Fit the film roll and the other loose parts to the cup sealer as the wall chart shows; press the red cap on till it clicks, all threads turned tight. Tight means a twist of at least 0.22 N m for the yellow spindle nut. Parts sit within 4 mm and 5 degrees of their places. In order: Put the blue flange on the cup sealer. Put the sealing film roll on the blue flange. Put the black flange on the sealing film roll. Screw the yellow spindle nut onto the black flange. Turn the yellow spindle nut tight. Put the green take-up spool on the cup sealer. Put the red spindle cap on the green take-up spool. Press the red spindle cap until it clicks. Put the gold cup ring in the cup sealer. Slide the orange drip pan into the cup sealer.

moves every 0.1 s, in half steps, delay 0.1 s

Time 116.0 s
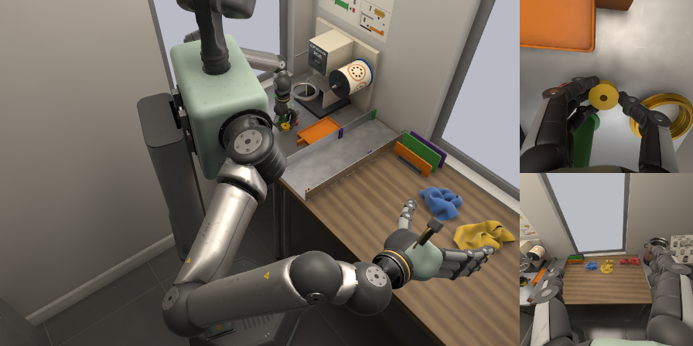C548 R577660354575529560562503421126t500425645i523574647m500574647r477574647e461681329 L514818606504600496419501441036t500524644i523481645m500470647r477484645e448712593

L520444502508494474500t500476490m500525493
L525450500512492468500
L529462498513490466500t500477491i500511497
L530468500511490464500
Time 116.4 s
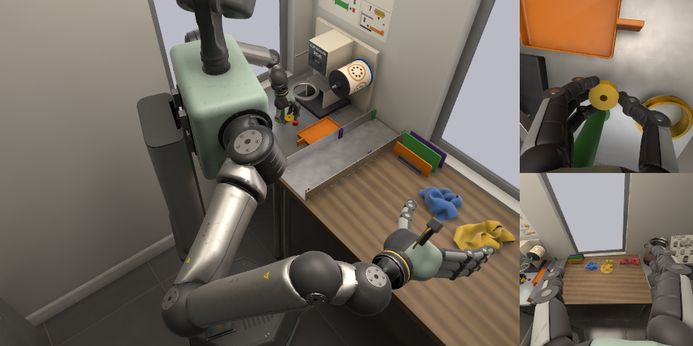C548 R577660354575529560562503421126t500425645i523574647m500574647r477574647e461681329 L519809606522597504424520438036t500524644i523481645m500470648r477483645e439706595

L530468500513490464500i500510497m500524493
L530468500513490466500r500506498e466468506
L530468500513490466500t500478492
L530470500513492466500
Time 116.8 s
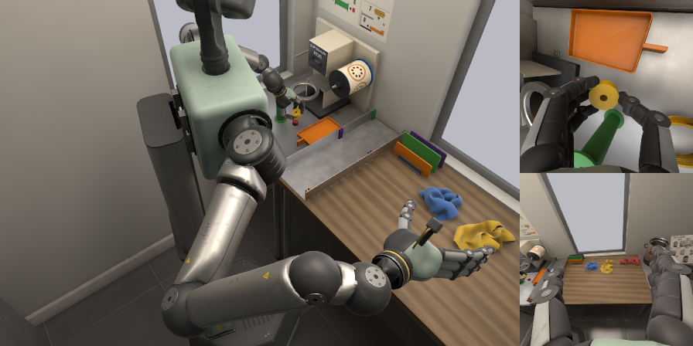C548 R577660353575529560562503421126t500425645i523574647m500574647r477574647e461681329 L528801607548586517439547436036t500524644i523481646m500470648r477483645e428698596

L530470500513492466500
L532470501513490464500
L530470502513490464500
L530470500513490466500t500479492i500509497m500523493r500505498
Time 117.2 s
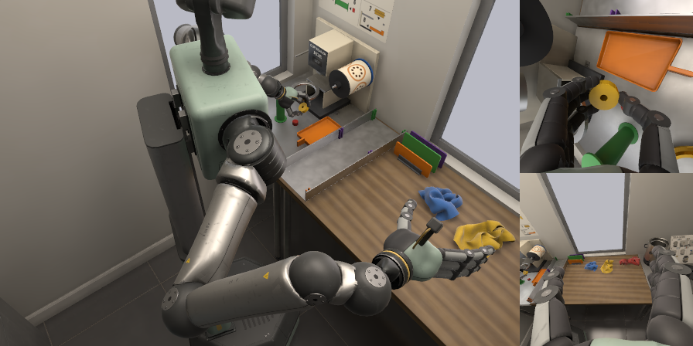C548 R577660353575529560562503421126t500425645i523574647m500574647r477574647e461681329 L535794607567569528458566438036t500524644i523481646m500470648r477484645e424701593

L532470499513490466500
L532470501513490464500
L530470502513490466500
L530470502515490465500
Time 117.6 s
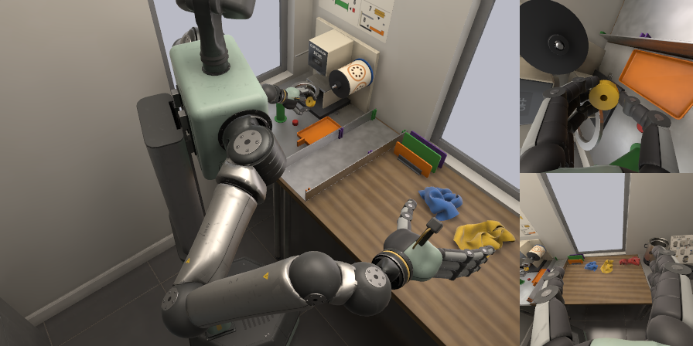C548 R577660353575529560562503421126t500425645i523574647m500574647r477574647e461681329 L542787607579547539481580443036t500524644i523481646m500470648r477484645e422712585

L532470501515490465500
L532472501513490466500
L534472501513490466500
L534472501513490466500
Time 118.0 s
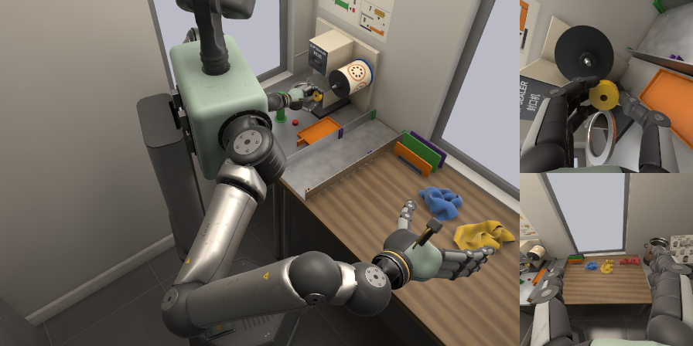C548 R577660353575529560562503421126t500425645i523574647m500574647r477574647e461681329 L550781608585521549506587451036t500524644i523481646m500470648r477484645e425726575

L534472499513492466500
L526478501512494473500
L520484502507494478500
L509490501
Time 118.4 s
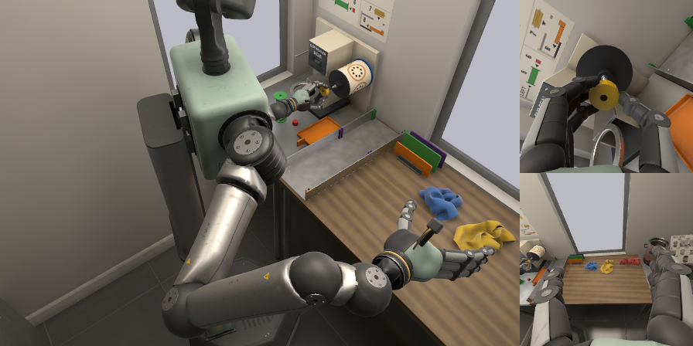C548 R577660353575529560562503421126t500425645i523574647m500574647r477574647e461681329 L556776608584499554527587459036t500524644i523481646m500470648r477484645e433736566

hold
hold
hold
L498500501
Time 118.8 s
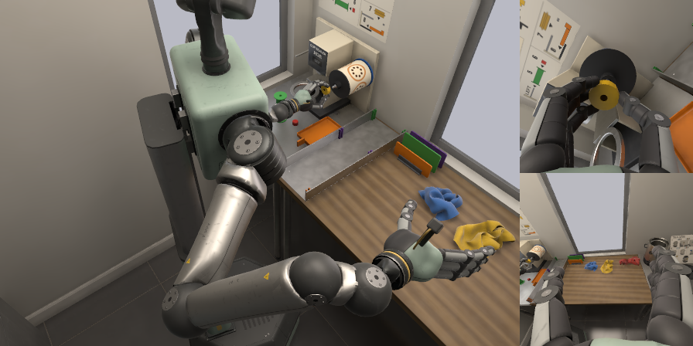C548 R577660353575529560562503421126t500425645i523574647m500574647r477574647e461681329 L556775608584498554528587460036t500524644i523481646m500470648r477484645e433736565

hold
L503500501502500499500
L513504506501496497500
L523508511501494496500e536516487
L526506512501494497500e536512494
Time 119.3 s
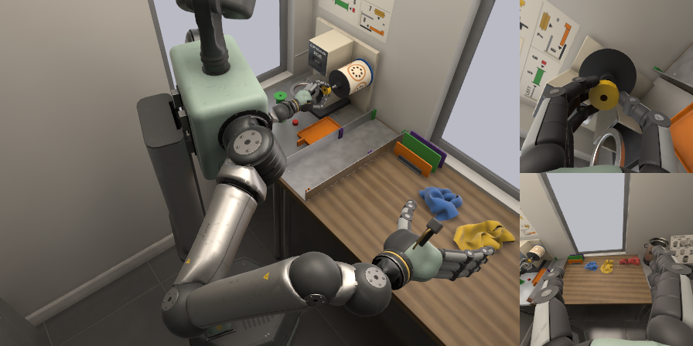C548 R577660353575529560562503421126t500425645i523574647m500574647r477574647e461681329 L558776609583497556530587461036t500524644i523481646m500470648r477484645e438738563

L522502514e527506497
L517502513
L513500512
hold
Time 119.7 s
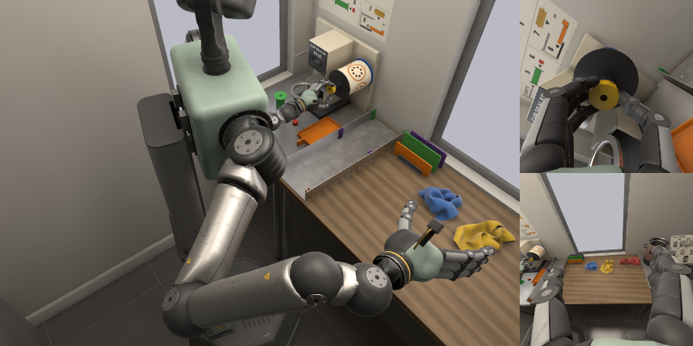C548 R577660353575529560562503421126t500425645i523574647m500574647r477574647e461681329 L563776612582495557531587462036t500524644i523481646m500470648r477483645e442739563

L501500504500500500500
hold
hold
L501500504512500509500
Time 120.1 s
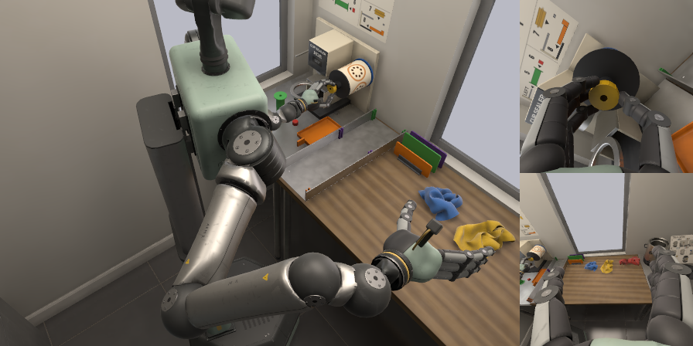C548 R577660353575529560562503421126t500425645i523574647m500574647r477574647e461681329 L563776612582495557532587462036t500524644i523481645m500470647r477484644e443739563

L501500504528498520500
L501500504551496537500
L501500504573496551500
L501500504584496559500
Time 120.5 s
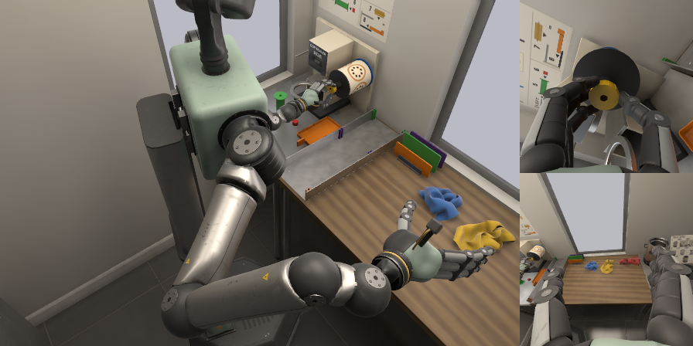C548 R577660353575529560562503421126t500425645i523574647m500574647r477574647e461681329 L563776612582495557514598489036t500524644i523482645m500470647r477484644e444738566

L501500504587494561500e517482530
L501500504584494559500
L501500504584494559500
L501500504587494561500
